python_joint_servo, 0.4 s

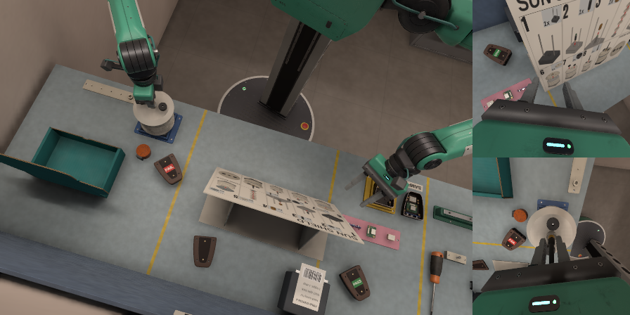R joints 52 46 -55 107 -112 101 108, 551 -253 178, 0 1 -100, -84 -54 0, 20. L joints 16 95 -40 131 -123 38 36, 465 398 202, 54 -19 -82, -32 -95 1, 50. Torso joints 776. Base. Camera 849 134 1030, -32 -9 -94, -54 84 11
right.servo_j([0.911, 0.807, -0.967, 1.876, -1.960, 1.771, 1.890])
right.gripper.move(0.020)
left.servo_j([0.279, 1.655, -0.694, 2.294, -2.149, 0.668, 0.623])
left.gripper.move(0.050)
torso.move(0.776)
base.move(0.000, 0.000, 0.000)

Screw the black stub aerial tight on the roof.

right.servo_j([0.982, 0.837, -1.063, 1.876, -1.915, 1.716, 0.989])
